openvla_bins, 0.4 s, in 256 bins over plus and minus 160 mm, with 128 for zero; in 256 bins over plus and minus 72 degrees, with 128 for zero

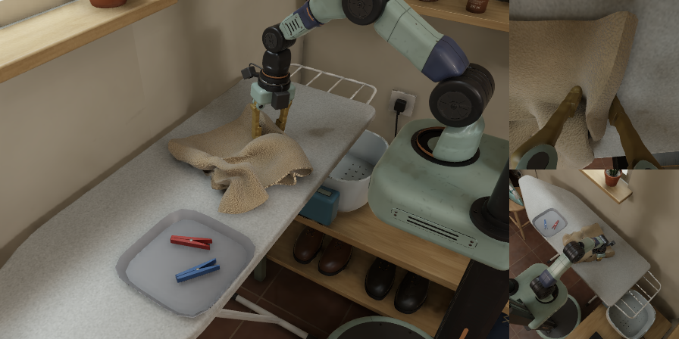R 30 -85 1037, -8 79 61, 90 -21 39, 39. Camera 1492, 0 -77 -64

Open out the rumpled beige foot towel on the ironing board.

128 128 128 128 128 128 75
